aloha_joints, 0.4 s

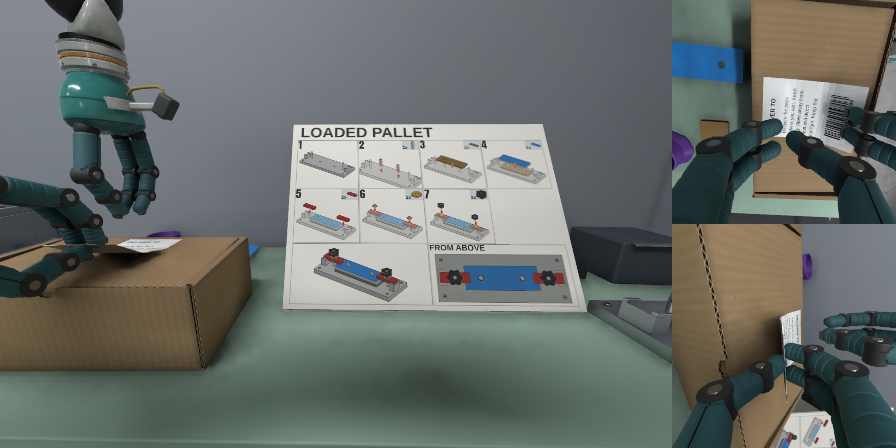R joints 124 -15 -99 68 -127 85 -61, 452 263 984, 88 0 -48, 48 0 88, 0, tips 0 -6 145, 12 7 146, -12 7 146. L joints 119 65 -111 84 -62 75 -146, 533 274 1013, -1 -1 -100, -100 -1 1, 3, tips 0 10 146, 12 -10 147, -12 -10 147. Torso joints 471. Base. Head 0 14. Camera 201 0 1071, 97 0 -25, 0 -100 0
[2.086, 1.143, -1.942, 1.468, -1.087, 1.303, -2.550, 0.02, 0.000, 0.010, 0.146, 0.012, -0.010, 0.147, -0.012, -0.010, 0.147, 2.164, -0.259, -1.726, 1.183, -2.210, 1.483, -1.063, 0.00, 0.000, -0.006, 0.145, 0.012, 0.007, 0.146, -0.012, 0.007, 0.146, 0.471, 0.000, 0.000, 0.000, 0.001, 0.251]

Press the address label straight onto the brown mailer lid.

[2.085, 1.146, -1.940, 1.468, -1.087, 1.303, -2.551, 0.02, 0.000, 0.010, 0.146, 0.012, -0.009, 0.147, -0.012, -0.010, 0.146, 2.165, -0.259, -1.726, 1.184, -2.211, 1.484, -1.062, 0.00, 0.000, 0.000, 0.142, 0.012, 0.001, 0.144, -0.012, 0.002, 0.144, 0.470, 0.000, 0.000, 0.000, 0.004, 0.251]
